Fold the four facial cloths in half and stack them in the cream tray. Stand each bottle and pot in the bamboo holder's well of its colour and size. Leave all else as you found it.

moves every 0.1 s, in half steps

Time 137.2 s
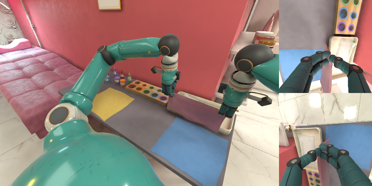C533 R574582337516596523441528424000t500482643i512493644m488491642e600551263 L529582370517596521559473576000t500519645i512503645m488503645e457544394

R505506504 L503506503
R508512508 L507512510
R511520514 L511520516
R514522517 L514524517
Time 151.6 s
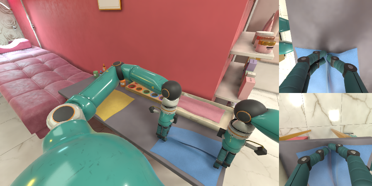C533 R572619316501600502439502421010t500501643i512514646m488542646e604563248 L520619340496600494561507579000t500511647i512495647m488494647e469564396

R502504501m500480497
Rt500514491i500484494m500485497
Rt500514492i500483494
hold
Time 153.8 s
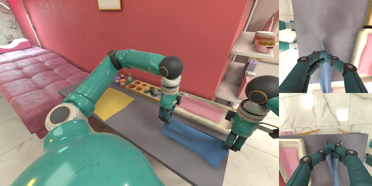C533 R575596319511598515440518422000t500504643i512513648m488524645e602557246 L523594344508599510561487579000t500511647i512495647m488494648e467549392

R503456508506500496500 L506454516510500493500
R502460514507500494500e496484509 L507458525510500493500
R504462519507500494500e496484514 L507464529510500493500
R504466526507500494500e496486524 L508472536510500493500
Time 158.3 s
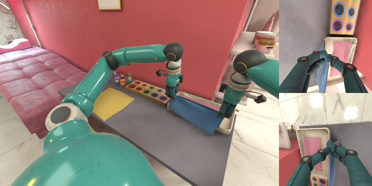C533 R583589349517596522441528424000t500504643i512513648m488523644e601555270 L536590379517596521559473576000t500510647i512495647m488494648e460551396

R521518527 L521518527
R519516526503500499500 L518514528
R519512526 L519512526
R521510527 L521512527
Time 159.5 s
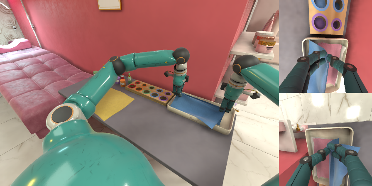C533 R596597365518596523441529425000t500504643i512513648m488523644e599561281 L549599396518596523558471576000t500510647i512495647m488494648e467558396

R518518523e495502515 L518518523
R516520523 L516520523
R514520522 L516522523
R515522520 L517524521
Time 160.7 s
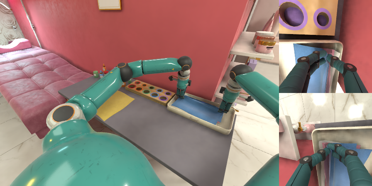C533 R606611379518595525442531425000t500504643i512513648m488523644e596567291 L559612409518595524558470576000t500510647i512495647m488494648e474565393

R510510513 L508510512
R507506510 L507506510
R505504509 L506504507
hold
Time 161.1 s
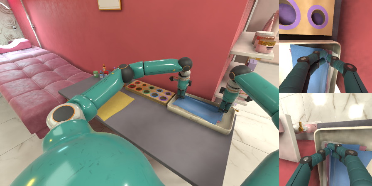C533 R608612381519595525442531425000t500504643i512513648m488523644e595568293 L561614412519595524558470576000t500510647i512495647m488494648e476566393

hold
L500500500
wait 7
L500498500
R500498500t500502498i500490496m500499501 L500496500t500487493i500507496m500509495
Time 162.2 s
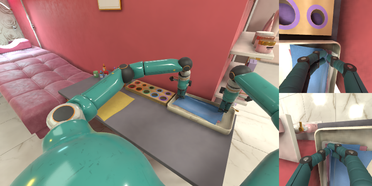C533 R608612382519595525442531425000t500504643i512513648m488523644e595568293 L561614412519595524558470576000t500510647i512495647m488494648e476566393

R500496500t500489501i500498498m500498502 L500494500t500499497i500496499m500497498
R500494500t500478502i500505499m500497502 Lt500509499i500487500m500488499
R500494500t500476502i500508499 L500496500t500511499i500486500m500486499
R500494500 L500496500t500510500i500488500m500488500
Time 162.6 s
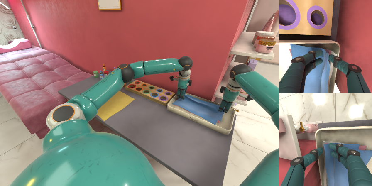C533 R608611381519595525442531425020t500482645i512518646m488521647e595567293 L561613412519595524558470576018t500519645i512483647m488483646e476566392

R500494500t500493500 L500494500i500495500m500494500
R500494500 L500492500t500501500m500498500
R500488500 L500486500
R498482499497500501500 L499478497499500502500
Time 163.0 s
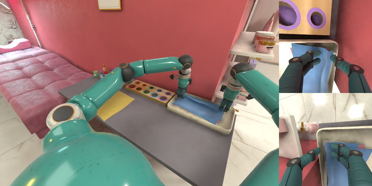C533 R608610381519595525442531425025t500478645i512520646m488520647e595567293 L561611412519595524558470576024t500521645i512480647m488480646e476565392

R497472497 L498468495497500503500
R496466494497500503500t500497500i500503500m500503500 L495460491497500503500t500503500i500497500m500497500
R493464490497500503500 L489458484497500503500
R490468487497500503500m500502500 L486464478497500503500
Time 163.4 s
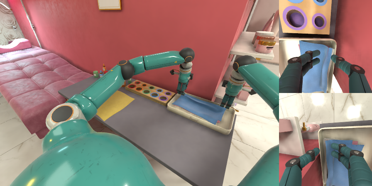C533 R607603380517596523441528424029t500476645i512522646m488522647e594564294 L560603410517596522559473576028t500523645i512478647m488478646e477561391

R486478476495500502500 L479472473497500503500
R484488471495500502500e507486479 L477480468495500502500
R485498476 L480490471
R488502484497500501500 L485496480
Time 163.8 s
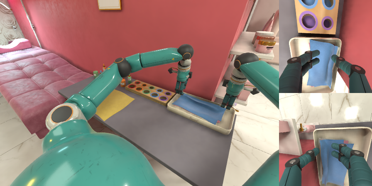C533 R604600375516597520441526424030t500476645i512523646m488523647e595561291 L555598403516597519559475577030t500524645i512477647m488477646e473558392

R495502491 L494500489499500502500
R499502497
L500500500
hold
Rt500503500i500496500m500497500
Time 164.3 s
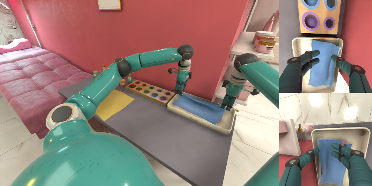C533 R603600374515597519441525423030t500476645i512523646m488523647e596561290 L554598402515597519559476577030t500524645i512477647m488477646e472558393

R498502504t500502500i500498500m500498500
R495504507t500506499i500495499m500495499
R491508511t500500501i500499500m500499500
R489510515502500501500t500504499i500496499m500495499
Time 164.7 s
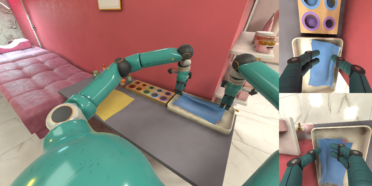C533 R602601375515597519441525423023t500480645i512519646m488519646e595562291 L554598402515597519559476577030t500524645i512477647m488477646e472558393

R488514517t500500501i500500501m500500501
R487514520503500499500t500504499i500498499m500497499
R484516521t500499501i500501501m500502501
R485516520
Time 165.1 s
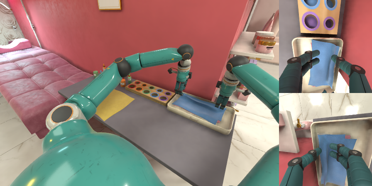C533 R600604379516597521441526424019t500481645i512518646m488518646e594563294 L554598402515597519559476577030t500524645i512477647m488477646e472558393

R486518518
R486520516501500498500m500501500
R490522513
R491524509503500499500
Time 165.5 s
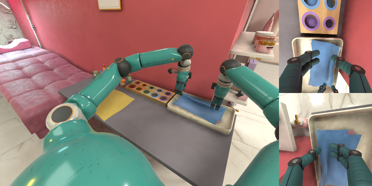C533 R597608383516596521441527424023t500480646i512520647m488519647e592565297 L554598402515597519559476577030t500524645i512477647m488477646e472558393

R495526507
R497524503
R497518501
R500512500
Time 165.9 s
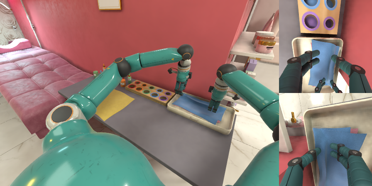C533 R596613384517596522441528424023t500480646i512520647m488520647e593568297 L554598402515597519559476577030t500524645i512477647m488477646e472558393

hold
R500502500
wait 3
R500502500t500505500i500495500m500495500
Ri500494500
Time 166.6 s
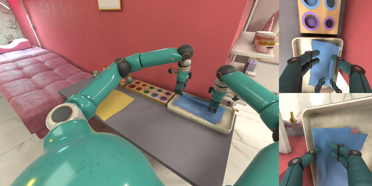C533 R596614384517596522441528424021t500481646i512519647m488519647e593568297 L554598402515597519559476577030t500524645i512477647m488477646e472558393

R502504501t500506500i500494500m500494500
Rt500506500i500494500m500494500
R499502502t500505500i500494500m500494500
R499502502t500506500i500494500m500494500
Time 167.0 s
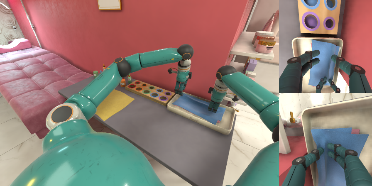C533 R596615384517596522441527424006t500488646i512511647m488512647e593569297 L554598402515597519559476577030t500524645i512477647m488477646e472558393

R501502503t500505500i500494500m500494500
Rt500505500i500494500m500494500
R502502501t500506500i500494500m500494500
R502502501t500506499i500494499m500493499
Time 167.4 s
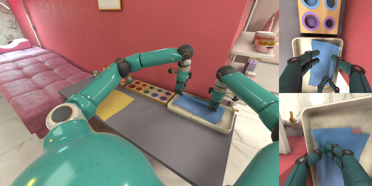C533 R596615384517596522441528424000t500493646i512505648m488506648e593569298 L554598402515597519559476577030t500524645i512477647m488477646e472558393

Rt500503498i500496498m500496498
R501500503t500507497i500493497m500493497
Rt500511495i500490496m500491496
Rt500512495i500490496m500491496
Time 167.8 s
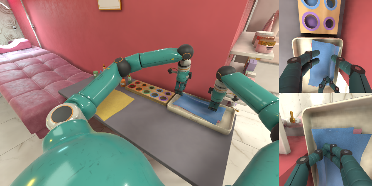C533 R596615385517596522441527424000t500496645i512502647m488502647e593569298 L554598402515597519559476577030t500524645i512477647m488477646e472558393

hold
hold
hold
R500498500
R502494501
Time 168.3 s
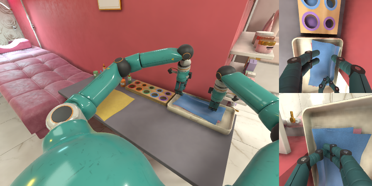C533 R596615385517596522441528424000t500497645i512502647m488502646e592569298 L554598402515597519559476577030t500524645i512477647m488477646e472558393

R504492502
R505492504
R508492508
R509492509
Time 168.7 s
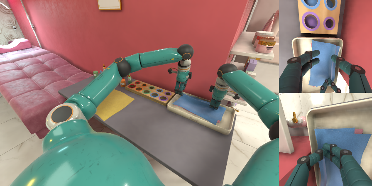C533 R598613386517596522441527424000t500497645i512502647m488502646e592568299 L554598402515597519559476577030t500524645i512477647m488477646e472558393

R509494509
R511496509
R510496511
R509498510
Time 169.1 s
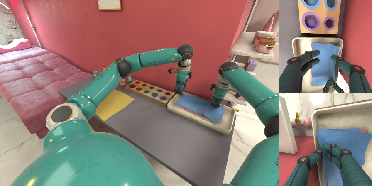C533 R600612388517596522441527424000t500497645i512502647m488501646e590568301 L554598402515597519559476577030t500524645i512477647m488477646e472558393

R508498508
R507500505
R504500502
Re500490496
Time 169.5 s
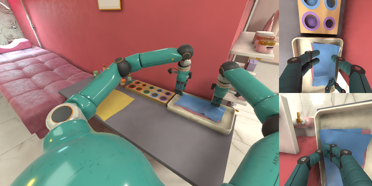C533 R601612389517596522441527424000t500497645i512502647m488501646e589568302 L554598402515597519559476577030t500524645i512477647m488477646e472558393

hold
hold
R500502500500500500500
Rm500492496
hold
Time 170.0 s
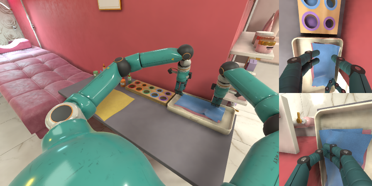C533 R601612389517596522441528424000t500497645i512502647m488501646e589567302 L554598402515597519559476577030t500524645i512477647m488477646e472558393

hold
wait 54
R500498500
R500496500t500506496i500494496m500496497
R500496500t500495499i500505499m500506500
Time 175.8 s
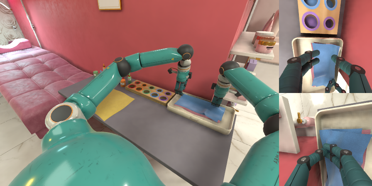C533 R601611389517596522441528424000t500497645i512502647m488501646e589566302 L554598402515597519559476577030t500524645i512477647m488477646e472558393

R500496500t500485500i500514499m500516500
R500496500t500484501i500516500m500517501
R500494500 Lt500505500i500495500m500496500
R500494500 L496494500t500510500i500490500m500490500
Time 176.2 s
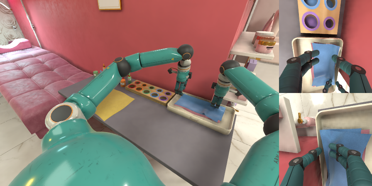C533 R601610389517596522441528424019t500481646i512517646m488518647e589566302 L554598402515597519559476577035t500527645i512475647m488475646e472558393

R500492500t500498500 L489488500497500501500
R500486500 L480482500
R498478499499500502500 L471478502497500503500
R495466498497500503500 L462474501497500503500
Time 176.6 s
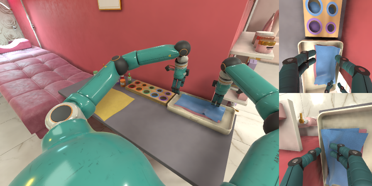C533 R601607388516596522441527424022t500480646i512519646m488519647e589565302 L549594402514598517559478578049t500534645i512467647m488467646e469556394

R489456495t500496500i500504500m500504500 L454474499497500503500
R474452489497500503500t500487500i500512500m500512500 L444478499496500505500
R455454482494500504500t500487500i500513500m500513500 L437482498494500504500
R438466477494500504500i500510500m500510500 L434488495494500504500
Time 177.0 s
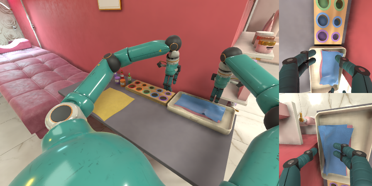C533 R593597386514597518440523423044t500469646i512530647m488530647e587560303 L537590402512598514560482578050t500534645i512467647m488467646e460554397

R426480474494500504500t500496500 L433494494494500504500
R421488471493500506500e500484496 L431498493496500505500
R419490471491500505500 L431500493495500507500
R419490471491500505500 L431500493493500506500
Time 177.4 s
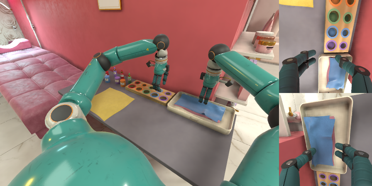C533 R576594379511598514440517422049t500466646i512533647m488533647e587557301 L522589400508599510560487579050t500534645i512467647m488467646e447554401

R420490473493500506500 L433500494494500504500
R420490473493500506500 L433498494494500504500
R419490471493500506500 L431498493493500506500
R421490471493500506500e488486508 L433498494494500504500
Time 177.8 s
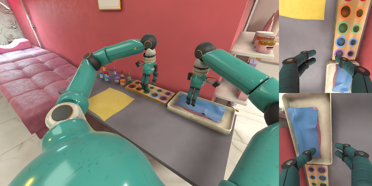C533 R558592373507599509439512422049t500466646i512533647m488533647e585555303 L507589399505600506561492579050t500534645i512467647m488467646e435555403

R420490473493500506500e482478512 L433500494494500504500
R420490473493500506500e478468510 L431500493496500505500
R421490471493500506500e478470510 L433498494496500505500
R426490474493498506500 L439498495494500504500
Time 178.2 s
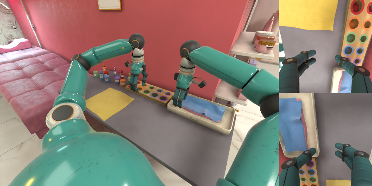C533 R541590367504600505439506421049t500466646i512533647m488533647e581550305 L492589398503600503561496579050t500534645i512467647m488467646e421555402

R432492476493498506500 L443500495494500504500
R443494481494500504500 L453500497496502505500
R453494483 L461498498
R464494486497500503500 L470498498497500503500
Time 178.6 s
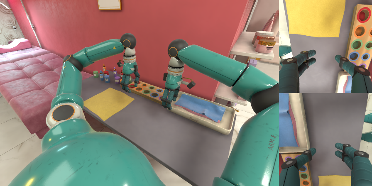C533 R529588363501600501439502421049t500466646i512533647m488533647e577548308 L482588397501600500561499579050t500534645i512467647m488467646e412555400

R474496490 L479500497
R486498496 L490500498
hold
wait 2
B500501500
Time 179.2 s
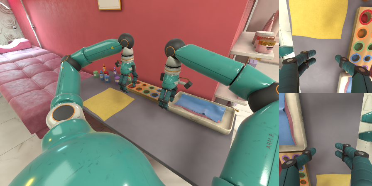C533 R526588362500600500439501421049t500466646i512533647m488533647e576548309 L480588396500600499561500579050t500534645i512467647m488467646e410556399

B500504500
B500508500
B500513500
B500518500
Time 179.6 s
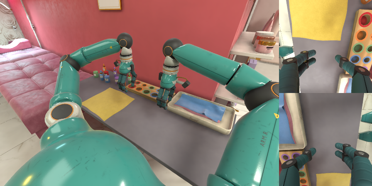C533 R524588364500600501439501421049t500466646i512533647m488533647e573548311 L478588398500600499561500579050t500534645i512467647m488467646e407556401

B500522501
B500525501
B500528500
B500531500
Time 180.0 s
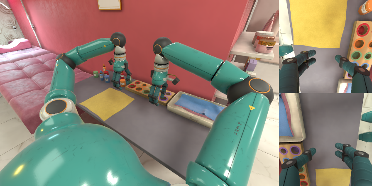C533 R515588371500600500439501421049t500466646i512533647m488533647e565548318 L469588405500600499561500579050t500534645i512467647m488467646e399556408

B500534501
B500536501
B500537501
B500538500
